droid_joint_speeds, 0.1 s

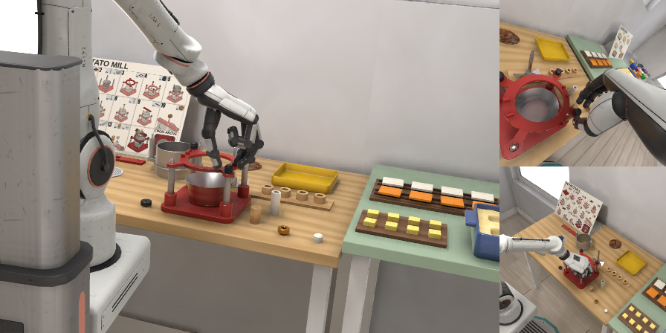R joints 15 -9 134 -60 42 69, 481 -201 154, 1 -3 -100, 50 -87 3, 33, tips 21 39 177, 34 93 178, 9 94 177, -14 58 89, -31 56 80. Torso joints 486. Base. Camera -944 -441 596, 95 13 -30, 16 -98 8

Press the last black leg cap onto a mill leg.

[-0.36, -0.19, -0.08, 0.18, 0.20, -0.40, 0.75, 0.000, 0.000, 0.000, 0.000, 0.000, 0.000, 0.000, 0.000, 0.000, 0.000, 0.000, 0.013, 0.000, 0.000, 0.000, -0.001, 0.000, 0.000, 0.00]
